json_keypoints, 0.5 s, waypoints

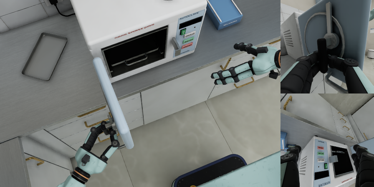R 538 -56 193, 56 49 -67, -56 82 14, 152, tips 0 -92 176, 15 90 178, -15 90 178. L 484 435 140, 62 -79 0, -79 -62 0, 0, tips 0 -1 171, 15 -5 177, -15 -5 177. Camera 200 393 1054, 37 -10 -92, -37 -93 -4
{"right": {"points": [471.4, -115.0, 273.3, 586.0, -126.2, 180.7, 490.3, 14.9, 205.6], "thumb": [0.0, -92.3, 176.4], "index": [15.2, 90.2, 178.2], "middle": [-15.2, 90.2, 178.2]}, "left": {"points": [410.1, 529.1, 139.3, 476.1, 428.4, 139.6, 491.8, 440.7, 139.5], "thumb": [0.0, -0.8, 171.1], "index": [15.2, -4.6, 177.3], "middle": [-15.2, -4.7, 177.2]}}

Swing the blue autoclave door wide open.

{"right": {"points": [471.2, -114.5, 273.3, 585.7, -125.6, 180.7, 490.0, 15.4, 205.5], "index": [15.2, 90.1, 178.2], "middle": [-15.2, 90.1, 178.2]}, "left": {"points": [425.5, 575.9, 139.6, 479.8, 465.9, 139.9, 519.7, 497.3, 139.7], "thumb": [0.0, 28.9, 177.0], "index": [15.2, -26.7, 178.1], "middle": [-15.2, -26.8, 178.1]}}
